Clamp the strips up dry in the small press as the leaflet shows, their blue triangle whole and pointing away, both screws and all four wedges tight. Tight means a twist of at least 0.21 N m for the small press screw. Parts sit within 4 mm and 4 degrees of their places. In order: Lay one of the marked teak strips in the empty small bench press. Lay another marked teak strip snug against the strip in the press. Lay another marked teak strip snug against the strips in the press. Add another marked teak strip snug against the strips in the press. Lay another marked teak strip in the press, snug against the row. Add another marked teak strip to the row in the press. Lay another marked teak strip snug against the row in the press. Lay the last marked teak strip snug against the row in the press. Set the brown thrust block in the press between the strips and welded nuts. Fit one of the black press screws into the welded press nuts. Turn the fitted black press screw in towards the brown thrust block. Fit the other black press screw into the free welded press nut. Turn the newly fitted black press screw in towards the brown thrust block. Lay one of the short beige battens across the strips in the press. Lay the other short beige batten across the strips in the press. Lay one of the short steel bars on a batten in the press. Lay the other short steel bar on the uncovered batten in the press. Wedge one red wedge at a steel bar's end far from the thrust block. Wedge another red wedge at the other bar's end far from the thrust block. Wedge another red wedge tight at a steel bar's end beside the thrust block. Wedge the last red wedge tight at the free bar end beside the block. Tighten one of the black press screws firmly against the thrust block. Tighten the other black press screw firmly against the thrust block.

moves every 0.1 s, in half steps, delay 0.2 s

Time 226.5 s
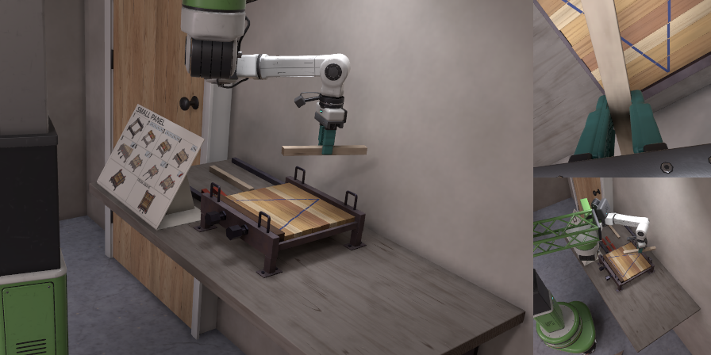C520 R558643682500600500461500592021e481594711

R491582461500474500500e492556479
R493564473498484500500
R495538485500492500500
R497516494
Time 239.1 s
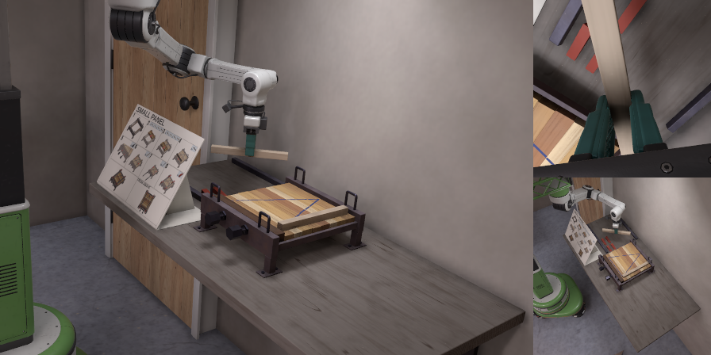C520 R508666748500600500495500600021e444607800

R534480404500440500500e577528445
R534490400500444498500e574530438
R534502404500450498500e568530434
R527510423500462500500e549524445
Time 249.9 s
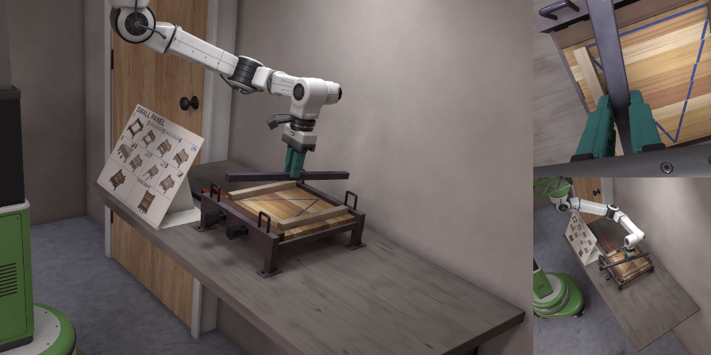C520 R537655669490599497447497585020e500602742

R503512476498494500500
R500504492500498500500
hold
hold
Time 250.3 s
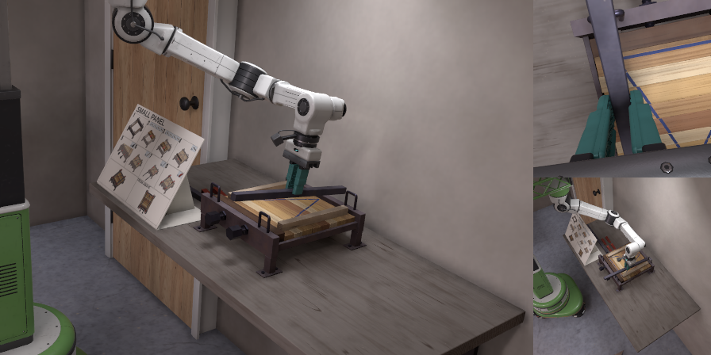C520 R538661657488599494438497578020e501604730

hold
hold
R500516500
R502536502
R513542511
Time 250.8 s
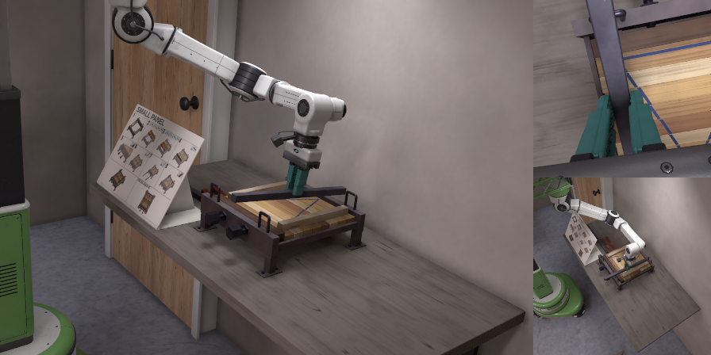C520 R538661657488599495438497578020e501604730

R527534522
R540522532
R548512539
R552504541
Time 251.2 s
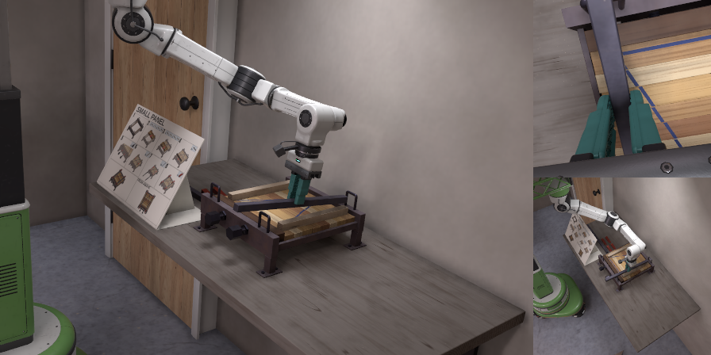C520 R542670660488599495438497579020e500607730

R552504541e508482498
R552504539e508480496
R550504539e509482491
R544504535e507486488
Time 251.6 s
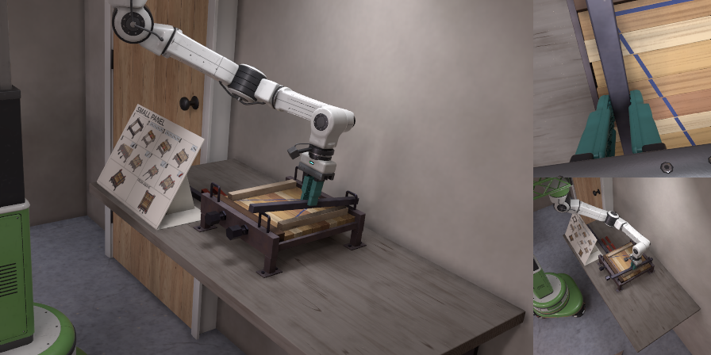C520 R553672669488599494438497579020e501604729

R538504530e505488488
R523508519504500494500e502494496
R508512506509500489500e500502504
R498514498511500485500e497506510
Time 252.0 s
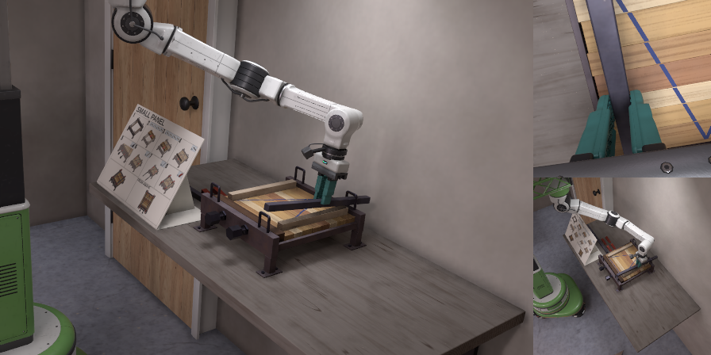C520 R561674676488599495438497578020e502602727

R494512496509500487500e500506508
R483504487506500492500
R469500478502500498500
R462498470
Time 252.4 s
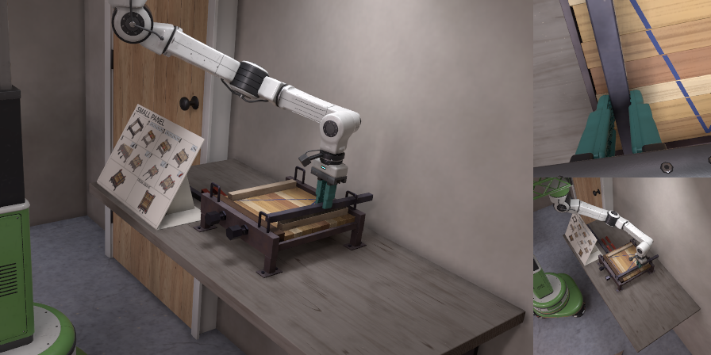C520 R561677675498600502438497578020e502603729

R460498470
R468500474
R479506483500500500510
R491506491500500500509
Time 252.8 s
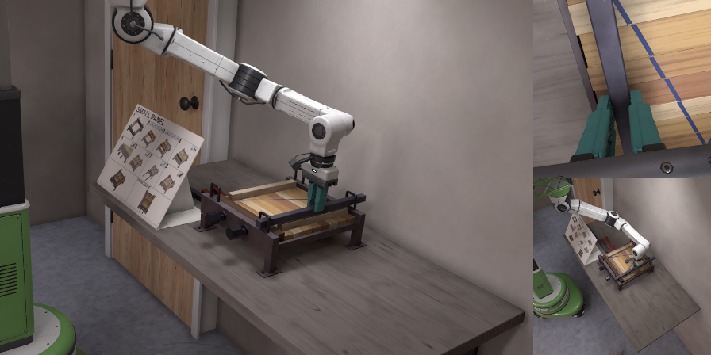C520 R553678669498600502438497578020e500606729

R496502498
hold
hold
hold
hold
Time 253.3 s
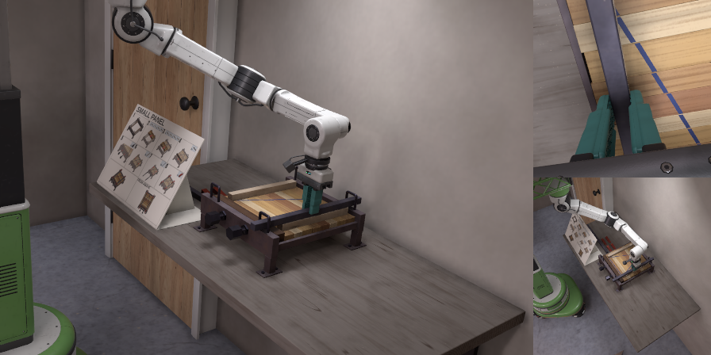C520 R552678668499600502438497578020e500606729

hold
hold
hold
R500476500
